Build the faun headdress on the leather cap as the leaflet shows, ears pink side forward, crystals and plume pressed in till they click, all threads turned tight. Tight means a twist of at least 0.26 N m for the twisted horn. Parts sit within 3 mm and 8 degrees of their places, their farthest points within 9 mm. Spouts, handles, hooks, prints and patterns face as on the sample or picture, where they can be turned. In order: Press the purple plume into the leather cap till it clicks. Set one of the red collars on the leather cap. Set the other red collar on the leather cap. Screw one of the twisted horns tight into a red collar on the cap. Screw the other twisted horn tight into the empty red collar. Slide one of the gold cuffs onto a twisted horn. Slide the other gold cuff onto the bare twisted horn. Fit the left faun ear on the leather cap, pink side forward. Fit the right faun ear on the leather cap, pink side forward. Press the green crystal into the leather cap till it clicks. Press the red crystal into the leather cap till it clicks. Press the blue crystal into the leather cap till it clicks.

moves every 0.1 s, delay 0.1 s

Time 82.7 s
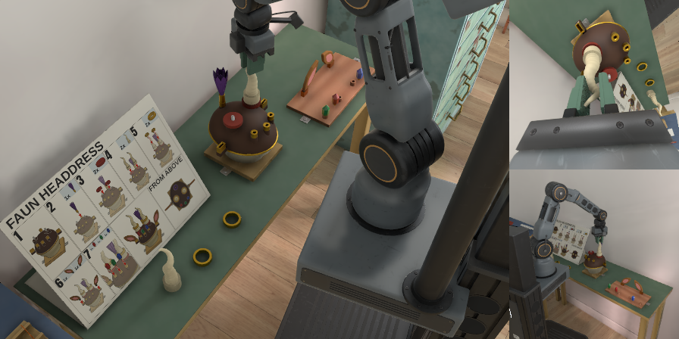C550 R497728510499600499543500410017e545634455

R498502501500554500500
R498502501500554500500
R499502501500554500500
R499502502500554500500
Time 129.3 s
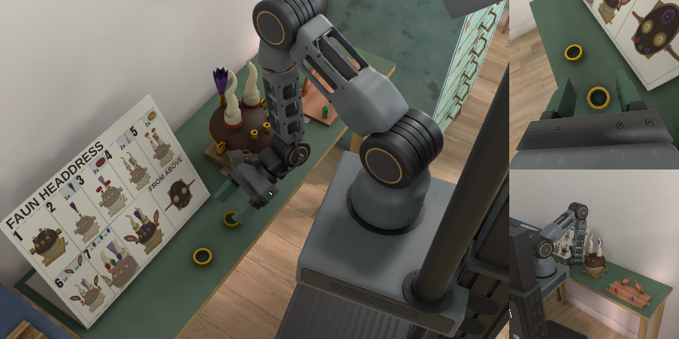C550 R483780448430550449441500581060e513670478

R501516500
R500511500
R500506500
hold
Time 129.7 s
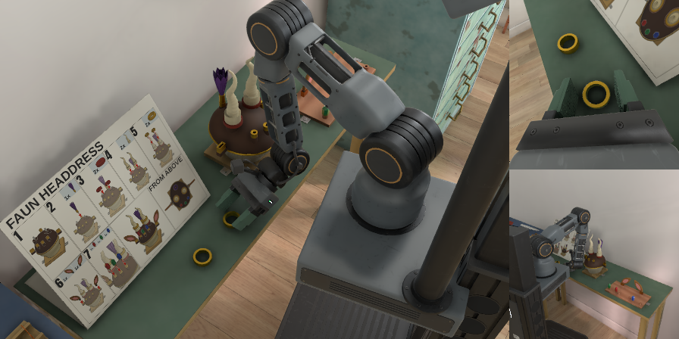C550 R483787447430550449441500581052e511677481

hold
R500499500500500500460
R500499500500500500460
R500500500500500500460
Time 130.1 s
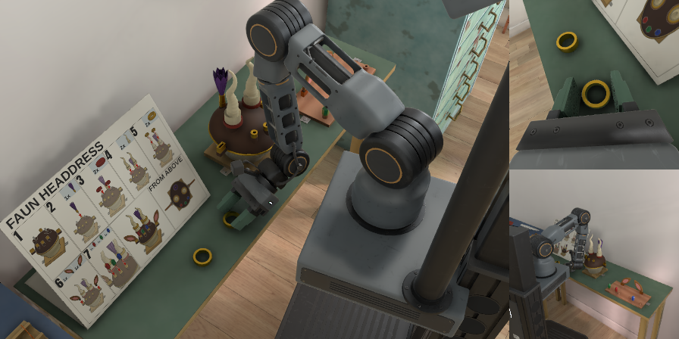C550 R484788447430550449441500581043e511678481

R500500500500500500490
R500500500500500500490
R500500500500500500490
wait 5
R500489502
R500475505500502500500
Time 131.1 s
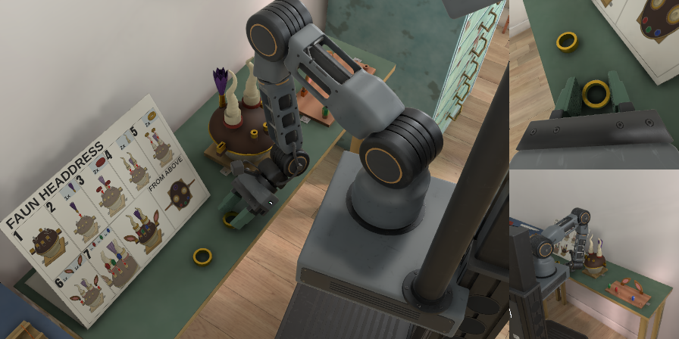C550 R484787448430550449441500581042e511678481

R500461511500505500500
R500451517500509500500
R500446522500512500500
R499447523500513500500
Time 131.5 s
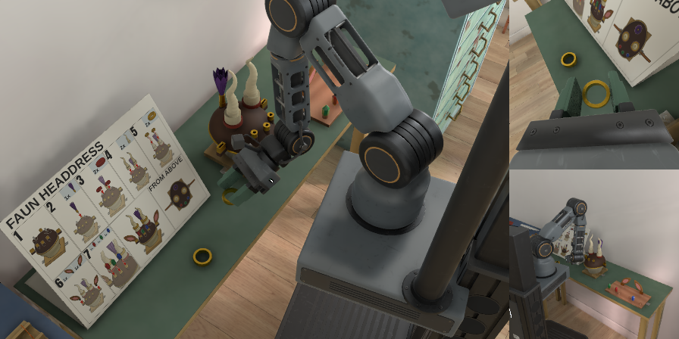C550 R483768454425551457450500586042e519661477

R499447524500513501500
R499447525500513501500
R498461520499510500500
R498484509
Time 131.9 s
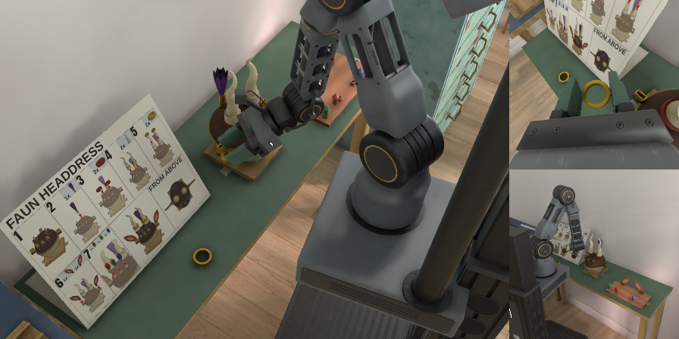C550 R483745465418550472468500595042e537639463

hold
R500500500
hold
R500500500
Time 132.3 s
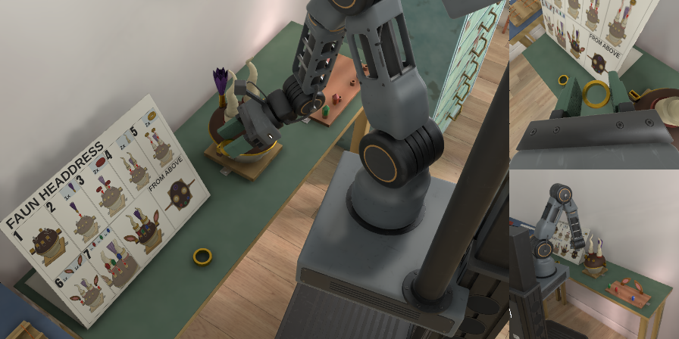C550 R483743466418550473469501595042e541637460

R499498501
R498488504
R496476507
R495466511
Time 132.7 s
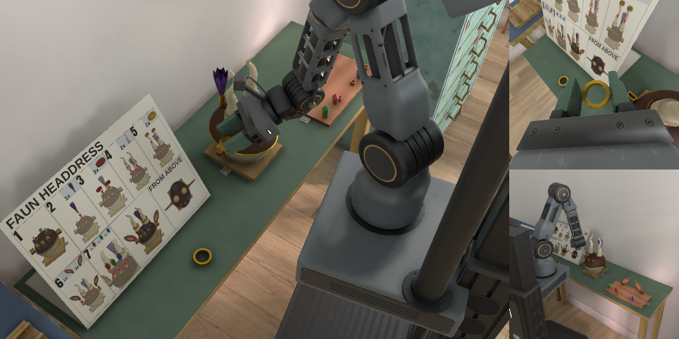C550 R482738468418550473469500595042e545634455

R496459515500501500500
R498457519500505500500
R500458522500510501500
R501462526500515501500
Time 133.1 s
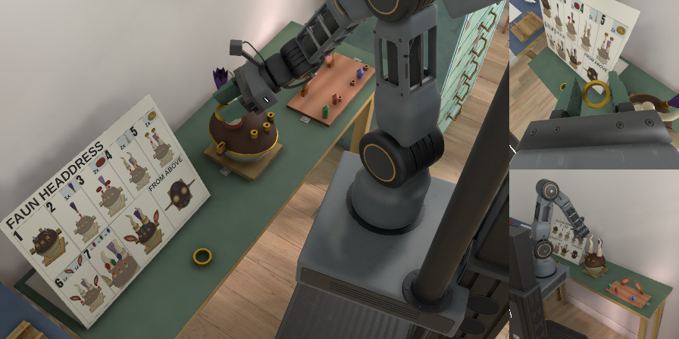C550 R480721475417550478475500597042e554629446

R503466529500518500500
R504476533500521500500
R505486535501522500500
R503499528501516500500
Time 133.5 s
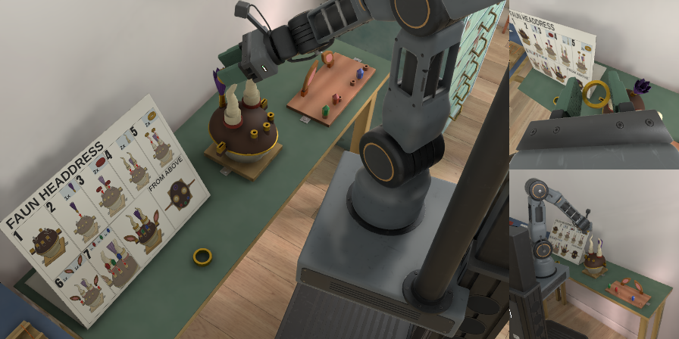C550 R482708488414550503504500600042e562627435

R501507518500509500500
R499507510
hold
hold
